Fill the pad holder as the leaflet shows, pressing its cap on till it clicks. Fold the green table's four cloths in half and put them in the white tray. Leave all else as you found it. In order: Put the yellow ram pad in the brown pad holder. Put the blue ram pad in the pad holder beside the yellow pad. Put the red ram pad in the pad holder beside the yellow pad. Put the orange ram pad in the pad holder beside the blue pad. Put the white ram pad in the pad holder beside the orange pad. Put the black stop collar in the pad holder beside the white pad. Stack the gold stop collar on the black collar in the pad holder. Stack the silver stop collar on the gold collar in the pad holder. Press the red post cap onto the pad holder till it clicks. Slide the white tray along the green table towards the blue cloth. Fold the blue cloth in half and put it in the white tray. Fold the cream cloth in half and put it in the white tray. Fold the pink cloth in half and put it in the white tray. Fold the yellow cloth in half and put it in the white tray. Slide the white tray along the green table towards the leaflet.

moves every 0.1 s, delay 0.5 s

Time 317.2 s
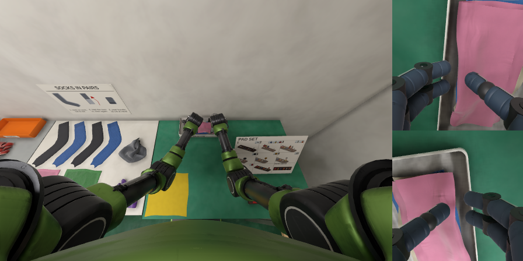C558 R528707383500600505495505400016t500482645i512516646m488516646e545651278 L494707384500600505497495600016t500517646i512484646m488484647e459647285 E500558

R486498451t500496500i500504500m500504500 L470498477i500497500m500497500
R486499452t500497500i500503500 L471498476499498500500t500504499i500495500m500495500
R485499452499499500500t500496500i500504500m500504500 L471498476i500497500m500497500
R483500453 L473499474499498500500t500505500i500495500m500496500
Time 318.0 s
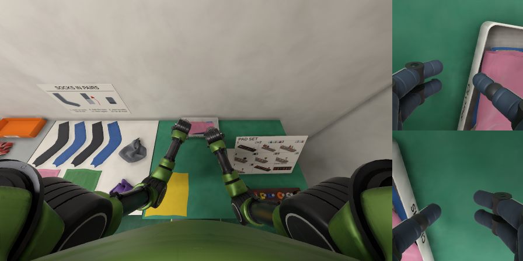C558 R520706355501600505496505400035t500473645i512526646m488525646e548656255 L477706370500600504493496600033t500526646i512475647m488475647e450654270 E500558

R476504456499499501500 L481501468499497500500
R476504457 L483502467499497500500
R477505456498499500500t500499500 L483502467499497500500
R477505456 L483502466499497500500
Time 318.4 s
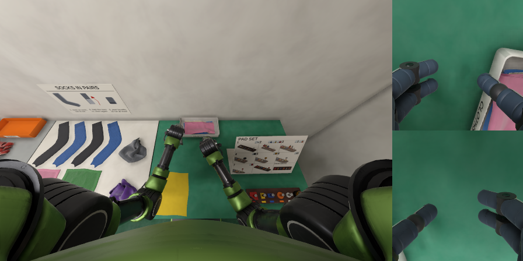C558 R512707339501600504496504400044t500469645i512530647m488530646e553657244 L467706361500600504491496600043t500531646i512471647m488471647e445656260 E500558

R477505456 L483502467499497500500
R476504457499500501500 L483502467499497501500
R475505457498500501500 L483502467499497501500
R474506457498499501500 L483502466499497500500
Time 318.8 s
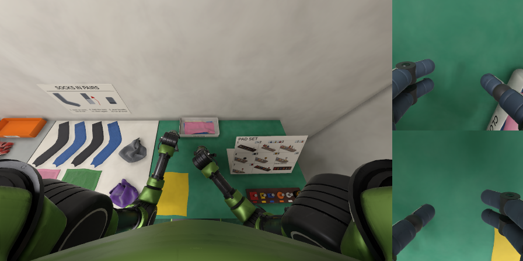C558 R504708323500600503497503400049t500467645i512533646m488533646e558656239 L460707349501600503487497599049t500534646i512468647m488467647e441657248 E500558

R473507458 L483502466500497500500
R472509460499499500500 L482502466500497500500
R471510461499499500500 L483502466499497500500
R470512462 L483502466499497500500
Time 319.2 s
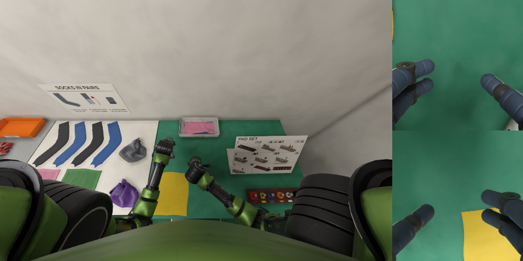C558 R496710309501600502497502400050t500466645i512533646m488533646e563656238 L455708339500600502484498599050t500534646i512468647m488467647e439656236 E500558

R471515464499499500500 L483502467499497500500
R476521471 L484502470499497501500
R483525479 L486502473
R491524488 L490501479500498500500
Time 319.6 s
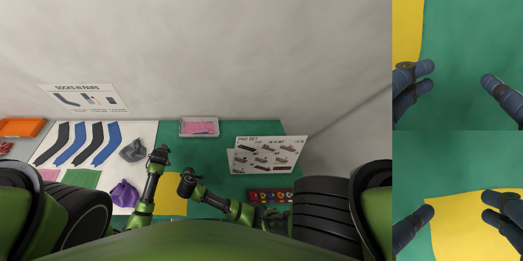C558 R486713295501600501498501400050t500466645i512533646m488533646e565656241 L448708327500600502480499598050t500534646i512468647m488467647e437654224 E500558

R497519495499500501500 L493501485
R500511499 L496500492500499500500
R501505500
hold
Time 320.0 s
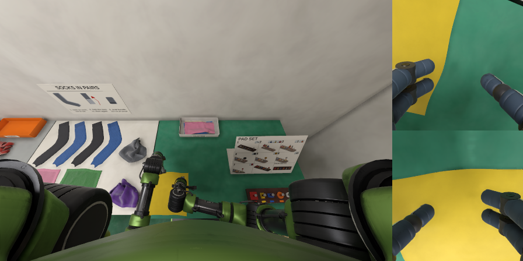C558 R475720281501600501499501400050t500466645i512533646m488533646e560656246 L442709314500600500476500597050t500534646i512468647m488467647e438650213 E500558

hold
hold
hold
hold
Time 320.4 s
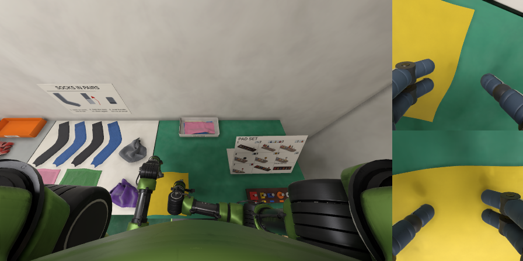C558 R474726279500600500499500400050t500466645i512533646m488533646e557657246 L439710310501600500475500597050t500534646i512468647m488467647e440647207 E500558

L501500499
R501500500
hold
hold
R500500500
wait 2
R500501500
R499503499499499500500
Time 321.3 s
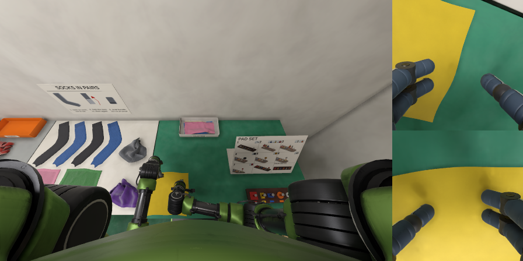C558 R474726279500600500499500400050t500466645i512533646m488533646e557657246 L439710309500600500475500597050t500534646i512468647m488467647e439647206 E500558

R499505499
R500506499
R500506500
R501506500
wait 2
R501503499500500500500
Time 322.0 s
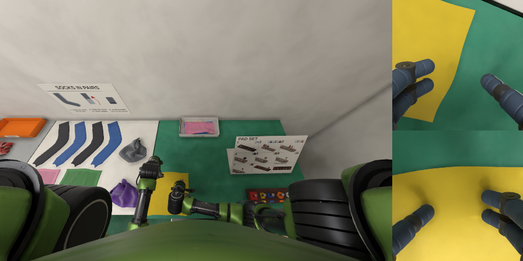C558 R474727279500600499500499400050t500466645i512533646m488533646e557657246 L439710309500600500475500597050t500534646i512468647m488467647e439647206 E500558

Rt500499501
hold
Rt500503501i500496501m500496501
Rt500505500i500495500
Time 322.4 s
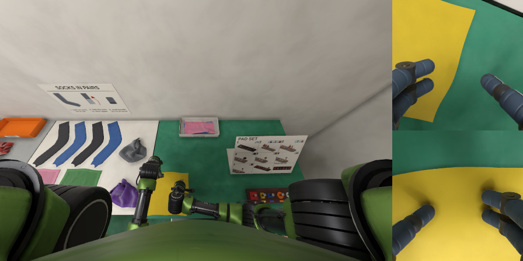C558 R473729279500600499500499400049t500467645i512533646m488533646e556657247 L439710309500600500475500597050t500534646i512468647m488467647e439647207 E500558

Rm500495500
Rt500501500i500494500m500494500
Ri500495500
Ri500495500m500499500
Ri500495500
Ri500495500
Ri500495500
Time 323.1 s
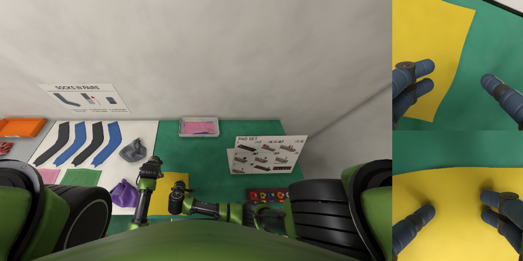C558 R473728279500600500500500400047t500467646i512531647m488533647e557657247 L439710309500600500475500597050t500534646i512468647m488467647e439647207 E500558

Ri500494500
Rt500505499i500495499m500496499
Rt500517495i500487496m500487497
Rt500528490i500478492m500479494
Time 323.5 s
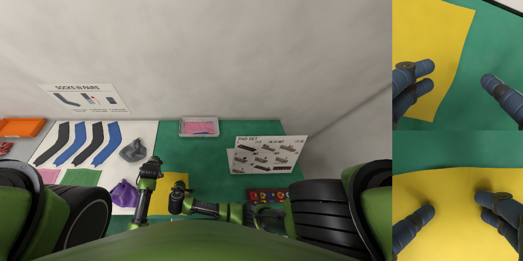C558 R473728279500600499500499400045t500467646i512526647m488532647e557657247 L439710309500600500475500597050t500534646i512468647m488467647e439647207 E500558

Rt500528489i500474491m500478493
R500501501t500519492i500480493m500482494
Rt500511497i500488497m500488497
Rt500508499i500489498m500491499 L501500500
Rt500508498i500489497m500492499
Rt500510497i500488496m500491498
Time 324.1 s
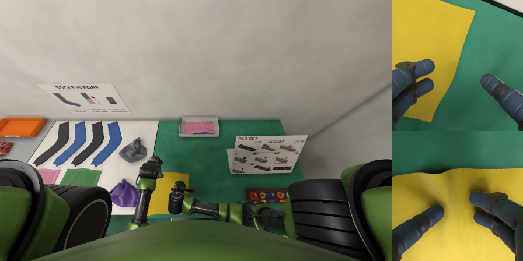C558 R474729279500600499500499400019t500482641i512516644m488521644e557657247 L439710309500600500475500597050t500534646i512468647m488467647e439647207 E500558

Rt500511495i500487494m500490496
Rt500512495i500486494m500490496
Rt500512494i500485493m500490496
Rm500489496
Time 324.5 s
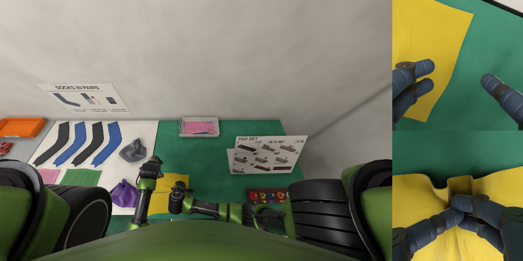C558 R474729279500600499500499400000t500498637i512502641m488505640e556657246 L439710309500600500475500597050t500534646i512468647m488467647e439647206 E500558

Rt500513493i500484492m500489495
hold
R501501500t500514492m500489494 L501500498
R501502500500501500500i500484491m500488494 L501500497500501500500t500501500i500499500
R504502500 L502500494
R507502500 L503501492500502500500
R511501500t500514492 L504501490500502500500i500499500
